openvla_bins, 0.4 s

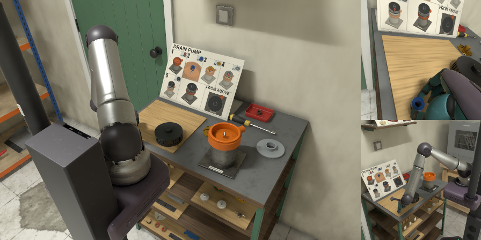R -238 21 1399, -3 59 80, 97 -19 18, 10, tips 15 29 125, 15 65 125, 6 43 73, -10 40 65, -22 39 58. Base. Camera 896, -4 -78 -62

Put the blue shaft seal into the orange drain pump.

134 113 111 128 135 133 0 129 131 127 129 125 127 128 128 126 128 128 126 129 129 127 128 128 128
